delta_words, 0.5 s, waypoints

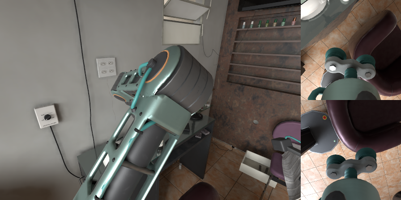R 302 325 176, -3 100 9, 81 -2 59, 40. L -28 373 546, 14 96 25, 97 -7 -25, 40. Camera 710, 0 37 93, 100 0 0

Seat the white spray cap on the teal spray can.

R right 0 L left 10 down 93 away 51 tipaway 18 ccw 10 tipright 8
